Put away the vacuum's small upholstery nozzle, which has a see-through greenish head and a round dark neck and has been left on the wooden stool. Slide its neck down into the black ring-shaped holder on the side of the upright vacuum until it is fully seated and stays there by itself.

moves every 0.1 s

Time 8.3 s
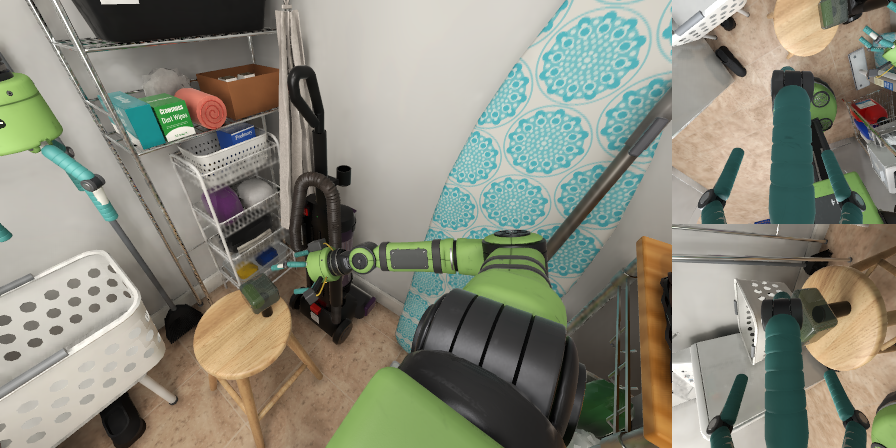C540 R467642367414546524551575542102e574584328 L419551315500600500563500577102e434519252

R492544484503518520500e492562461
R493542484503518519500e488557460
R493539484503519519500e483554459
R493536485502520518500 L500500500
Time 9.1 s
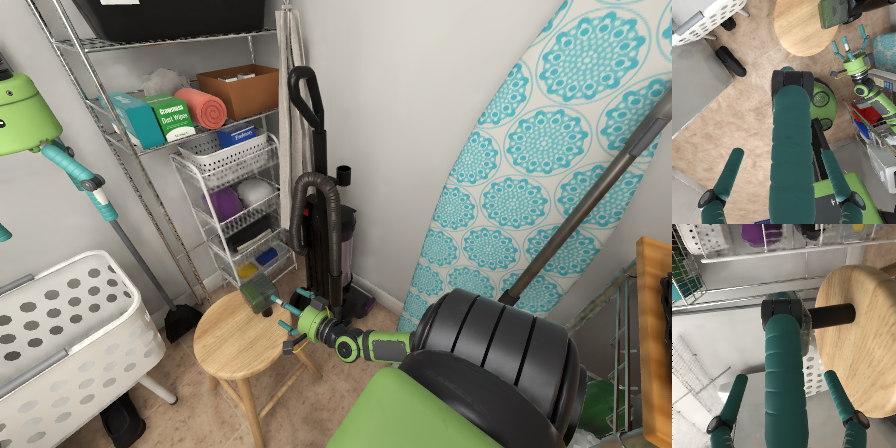C540 R462664358421511560535589529102e563617304 L419551315500600500563500577102e434519252

R491524484502521513500
R491519484502518511500
R492513487502513508500
R495508491501508505500
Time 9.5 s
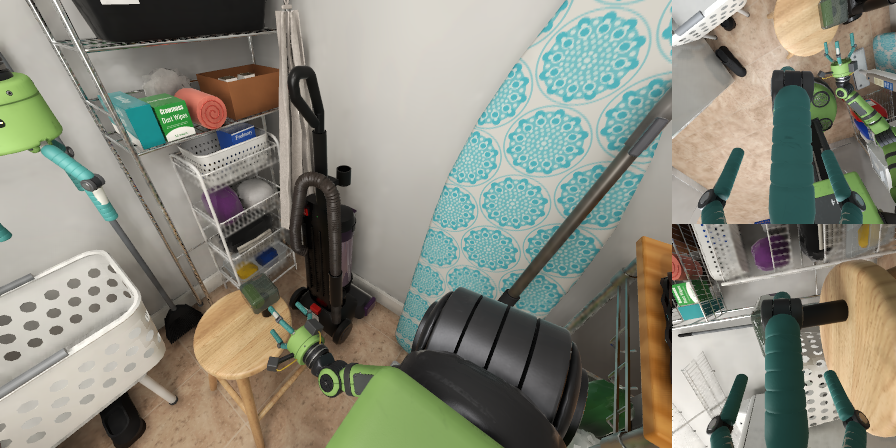C540 R460670354432501574529592525102e551626293 L419551315500600500563500577102e435519252

hold
hold
hold
hold
R495496505500502500500
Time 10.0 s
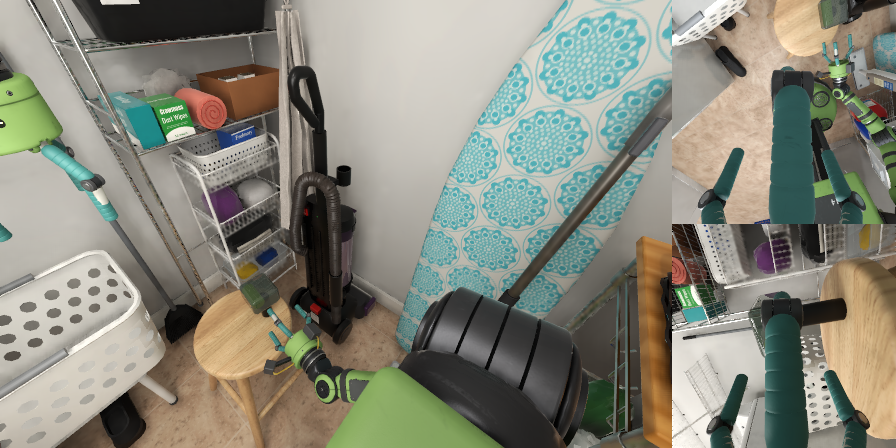C540 R459670353434500575528593525102e548627291 L419551315500600500563500577102e434519252

R488493511500504500500
R480490519500506500500
R475490526500507500500
R474493531
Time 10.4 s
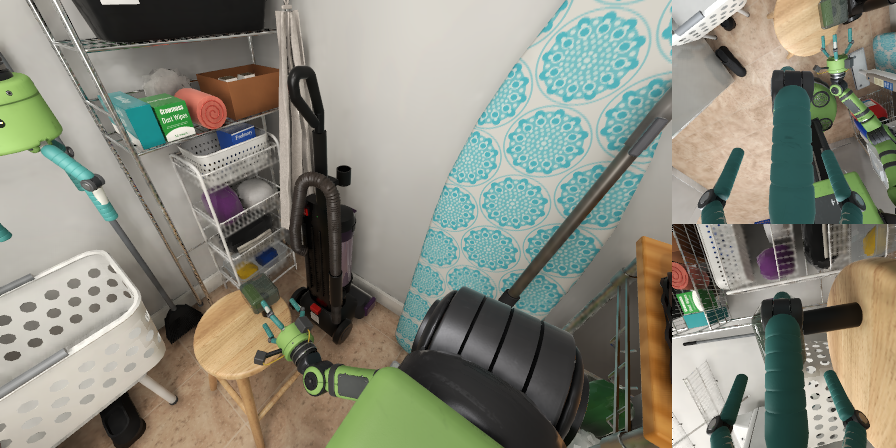C540 R454668359438500579529593523102e543628291 L419551315500600500563500577102e434519252

R474496532
R478498529
R481499524
R486500518
